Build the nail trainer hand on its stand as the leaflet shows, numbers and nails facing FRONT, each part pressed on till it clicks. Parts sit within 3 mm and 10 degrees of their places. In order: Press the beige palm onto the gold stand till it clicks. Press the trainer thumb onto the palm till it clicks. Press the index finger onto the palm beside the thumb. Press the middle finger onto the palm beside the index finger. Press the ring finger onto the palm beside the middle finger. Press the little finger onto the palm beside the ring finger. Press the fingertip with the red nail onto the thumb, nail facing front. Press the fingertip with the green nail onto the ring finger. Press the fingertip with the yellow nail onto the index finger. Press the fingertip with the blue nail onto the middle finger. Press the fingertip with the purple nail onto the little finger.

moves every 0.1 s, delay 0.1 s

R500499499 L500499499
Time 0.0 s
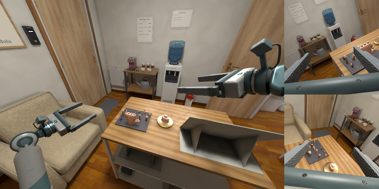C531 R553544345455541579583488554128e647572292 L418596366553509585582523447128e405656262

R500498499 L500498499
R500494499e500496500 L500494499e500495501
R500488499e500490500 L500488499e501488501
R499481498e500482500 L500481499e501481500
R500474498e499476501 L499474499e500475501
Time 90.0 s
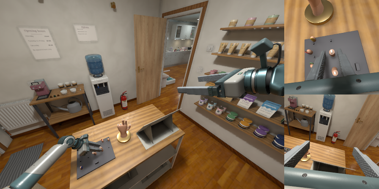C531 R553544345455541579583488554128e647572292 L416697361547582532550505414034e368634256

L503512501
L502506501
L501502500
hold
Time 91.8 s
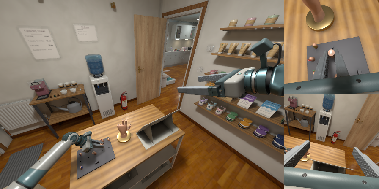C531 R553544345455541579583488554128e647572292 L422690365547582531547506412017e370634262

L537443526500514499500
L539445527500514499500
L540447529500514499500
L543452530500514500500
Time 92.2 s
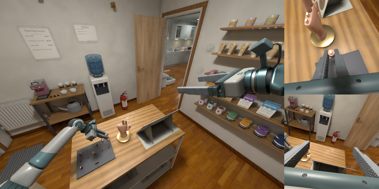C531 R553544345455541579583488554128e647572291 L432672373552582524534506406017e373630277

L543457531500512500500
L538468527500509500500
L530479522
L518489513
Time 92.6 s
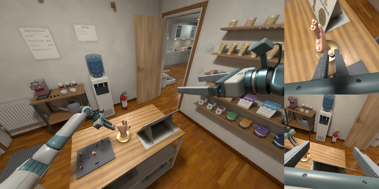C531 R553544345455541579583488554128e646572291 L446659383555582516521505402017e382625294

hold
hold
hold
hold
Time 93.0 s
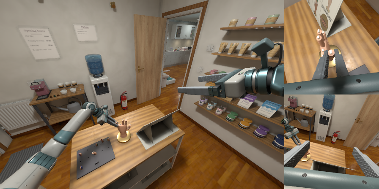C531 R553544344455541579583488554128e646572291 L450656386555582515519505402017e385624299

hold
hold
hold
L499499499
hold
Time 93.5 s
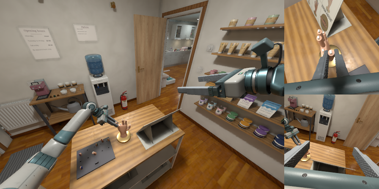C531 R553544344455541579583488554128e647572291 L450656387555582515519505402017e385624299

hold
L501499503
L504499508
L508499516
L511499521
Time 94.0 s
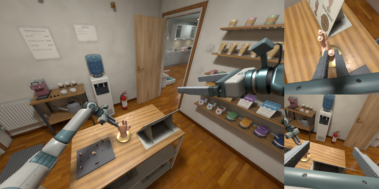C531 R553544344455541579583488554128e647572291 L451656388555582515519505402017e386624300

L511500521
L509501517500500501500
L505503510
L502504504
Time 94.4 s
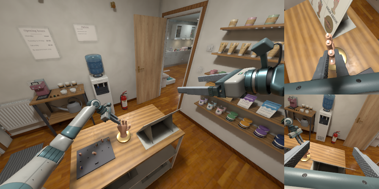C531 R553544344455541579583488554128e646572291 L454657394555582515519505402017e391622305

L501507500
L500509499
L501509500
L502509501
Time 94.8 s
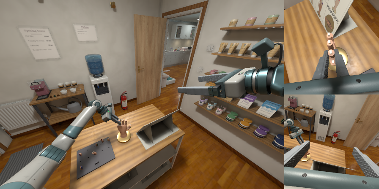C531 R553544344455541579583488554128e647572291 L455659396555582515519505402017e392623306

L500510500
L500509499
L499504498
hold
